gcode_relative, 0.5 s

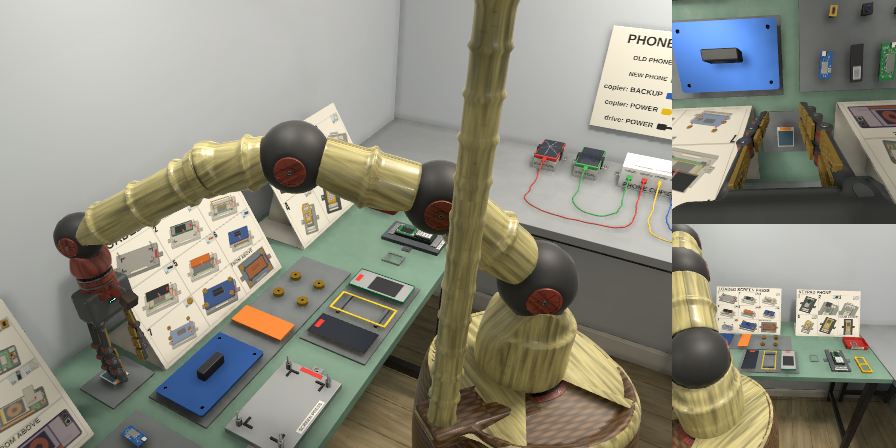R 335 674 938, -11 -10 -99, -64 77 0, 49. Base. Camera -558 570 1749, 80 -29 -53, -34 -94 0

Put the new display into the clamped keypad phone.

G91 G1 X33.7 Y28.6 Z-32.4 A0.0 B0.0 C-0.2 S48.7
